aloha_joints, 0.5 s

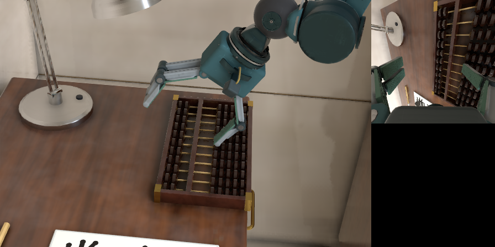R joints -29 25 163 10 58 71, 591 366 78, 39 39 -84, -59 -59 -55, 164. Torso joints 127. Camera -205 1047 830, 61 -53 -59, -64 -77 4
[-0.510, 0.428, 2.840, 0.176, 1.016, 1.243, 1.00, 0.127]

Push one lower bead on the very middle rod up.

[-0.521, 0.461, 2.829, 0.168, 1.021, 1.256, 0.99, 0.127]
